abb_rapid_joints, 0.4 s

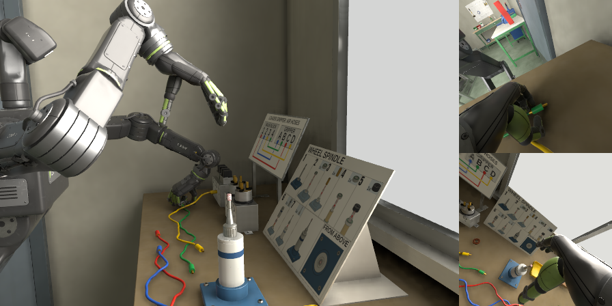R joints 99 55 -50 111 -99 111 -131, 431 -263 368, 0 0 -100, 100 0 0, 96, tips 15 -12 123, 21 106 124, 4 106 125, -13 107 122, -28 104 102. L joints 90 39 -117 67 -73 103 30, 446 368 3, 1 23 -97, 100 2 1, 13, tips 18 -27 107, 17 -67 108, 6 -44 74, -10 -41 66, -21 -40 59. Torso joints 414. Base. Camera 352 -1050 418, 19 97 -15, 98 -20 -3
T_ROB_R: MoveAbsJ [99.1,55.4,-49.6,111.4,-99.1,111.0,-131.1], vmax, fine, tool0;
T_ROB_R: g_MoveTo 96.0;
T_ROB_R: Set_thumb [14.9,-12.0,123.1];
T_ROB_R: Set_index [21.1,105.6,124.2];
T_ROB_R: Set_middle [3.9,106.3,125.3];
T_ROB_R: Set_ring [-12.6,106.7,121.6];
T_ROB_R: Set_little [-28.2,104.3,102.2];
T_ROB_L: MoveAbsJ [89.9,39.2,-117.4,66.8,-72.9,102.7,30.3], vmax, fine, tool0;
T_ROB_L: g_MoveTo 12.9;
T_ROB_L: Set_thumb [17.6,-27.1,106.5];
T_ROB_L: Set_index [17.3,-66.6,108.1];
T_ROB_L: Set_middle [6.5,-43.5,74.0];
T_ROB_L: Set_ring [-9.8,-40.6,65.7];
T_ROB_L: Set_little [-21.1,-39.6,59.2];
Set_torso [413.6];
Set_base [0.0,0.0,0.0];

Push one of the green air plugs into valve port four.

T_ROB_L: MoveAbsJ [89.4,39.0,-117.4,66.4,-73.0,102.3,30.1], vmax, fine, tool0;
T_ROB_L: g_MoveTo 13.1;
T_ROB_L: Set_thumb [16.9,-26.6,106.8];
T_ROB_L: Set_index [17.2,-66.8,108.1];
T_ROB_L: Set_middle [6.5,-43.7,73.9];
T_ROB_L: Set_ring [-9.8,-40.6,65.4];
T_ROB_L: Set_little [-21.2,-39.6,58.6];
Set_base [0.2,0.0,0.0];
